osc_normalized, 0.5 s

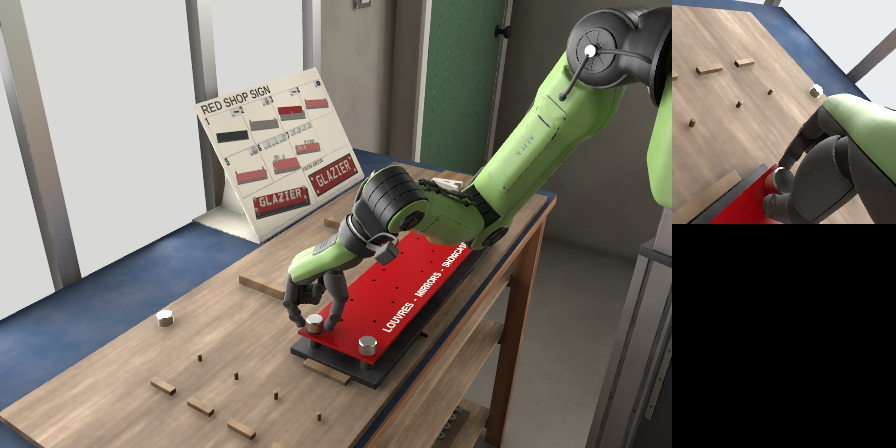R 440 -332 69, 0 0 -100, 70 -72 0, 15, tips 16 27 124, 16 69 125, 7 45 69, -10 42 62. Base. Camera 834 242 579, -53 -71 -45, -80 59 1

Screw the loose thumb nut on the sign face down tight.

[0.000, 0.000, 0.000, 0.000, 0.000, 0.000, 1.00, -0.043, 0.094, -0.001, 0.048, -0.089, -0.012, 0.000, 0.000, 0.000, 0.000, 0.000, 0.000, 0.000, 0.000, 0.000]
